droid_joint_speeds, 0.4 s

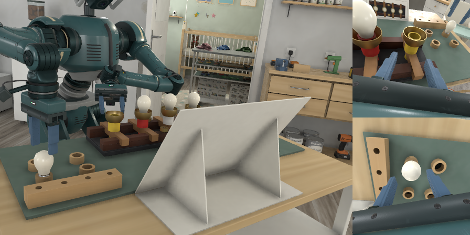R joints 113 66 -120 68 -78 86 -89, 482 -528 109, 0 0 -100, -100 3 0, 61. L joints 62 1 -92 116 -1 -79 74, 368 -188 105, 71 -59 -38, -64 -77 0, 56. Torso joints 314. Base. Camera 1149 -979 444, -53 80 -30, 81 57 10

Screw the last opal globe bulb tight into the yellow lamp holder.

[-0.19, 0.01, -0.01, 0.02, 0.00, -0.20, 0.01, 0.44, 0.00, 0.00, 0.00, 0.00, 0.00, 0.00, 0.00, 0.49, 0.000, 0.000, 0.000, 0.000]
